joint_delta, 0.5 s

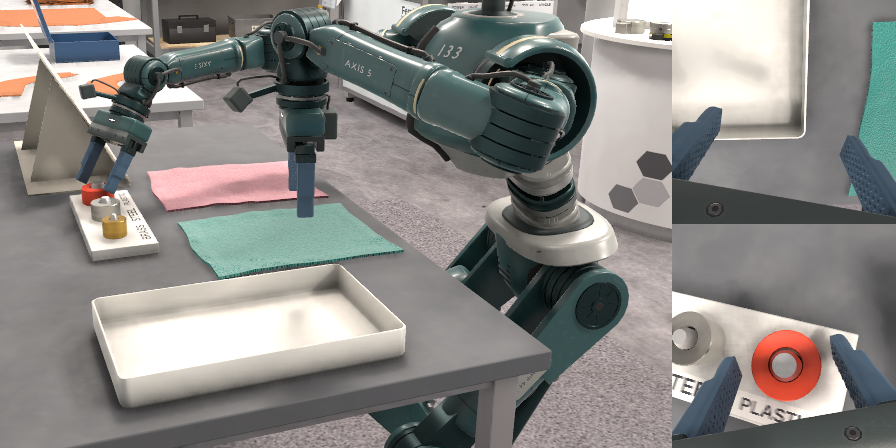R joints 88 34 -92 67 -89 53 -2, 676 -169 859, 46 32 -83, 58 -82 1, 73. L joints 102 63 -83 113 102 -103 47, 400 277 960, 0 -1 -100, -8 -100 1, 97. Torso joints 284. Base. Camera 609 1356 1316, -22 -91 -34, -97 23 1

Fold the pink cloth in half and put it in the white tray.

R595590464620517635822492 L489299499488513575415484
